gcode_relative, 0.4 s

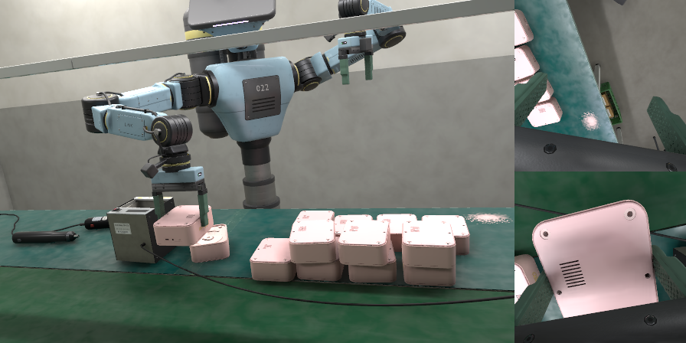R 466 -437 145, 8 -7 -99, -71 -71 -1, 98. L 354 198 395, 0 0 -100, -25 97 0, 110. Camera 1369 -677 475, -87 43 -25, 47 88 -11

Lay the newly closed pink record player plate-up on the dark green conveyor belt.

T1 G91 G1 X17.8 Y-87.4 Z-2.1 A0.2 B0.2 C-0.4 S87.9
